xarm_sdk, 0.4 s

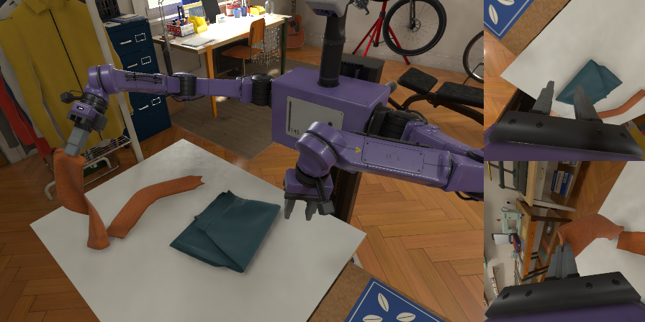R 722 -369 1135, 76 16 -63, -49 -50 -71, 3. L 460 158 1033, 0 -17 -99, 63 -77 13, 40. Base. Camera 904 400 1567, -58 -54 -60, -65 76 -5
right.set_servo_cartesian([721.5, -369.2, 1135.3, -131.6, -17.1, -63.1])
right.set_gripper_position(27)
left.set_servo_cartesian([460.5, 158.2, 1032.9, 172.5, 6.4, 38.6])
left.set_gripper_position(361)
base.move(0.0, 0.0, 0.0)

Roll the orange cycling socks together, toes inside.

right.set_servo_cartesian([699.3, -356.5, 1117.9, -134.9, -16.8, -62.6])
right.set_gripper_position(0)
left.set_servo_cartesian([460.2, 157.9, 1033.1, 172.4, 6.3, 38.6])
